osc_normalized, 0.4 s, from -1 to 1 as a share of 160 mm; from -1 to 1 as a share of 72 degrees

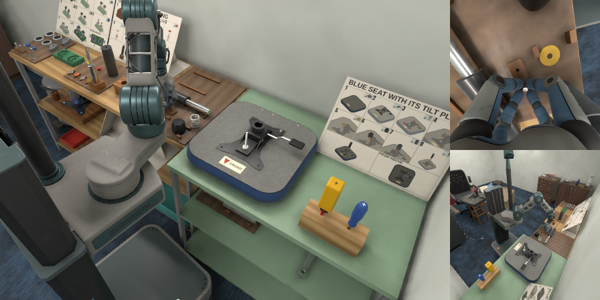R 485 322 35, 0 0 -100, -52 85 0, 16, tips 0 -17 157, 17 0 157, 0 17 157, -18 0 158. Base. Camera -169 -617 921, 52 46 -72, 68 -73 2

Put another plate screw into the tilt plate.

[0.000, 0.000, 0.000, 0.000, 0.000, 0.000, 0.99, 0.000, 0.029, 0.000, -0.025, 0.000, 0.000, 0.000, -0.026, 0.000, 0.008, 0.000, -0.003, 0.000, 0.000, 0.000]
